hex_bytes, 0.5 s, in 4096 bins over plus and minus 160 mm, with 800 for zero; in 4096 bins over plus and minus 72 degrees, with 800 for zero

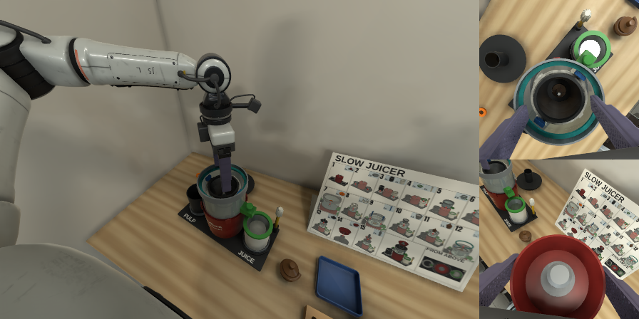R 347 176 -9, -12 82 56, 98 0 22, 123. L -51 323 340, 0 100 0, 29 0 -96, 98. Base. Camera 585, 0 62 78, 100 0 0

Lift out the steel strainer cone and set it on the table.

8008008008008008001DD8007FE87B8008008003BB800800800
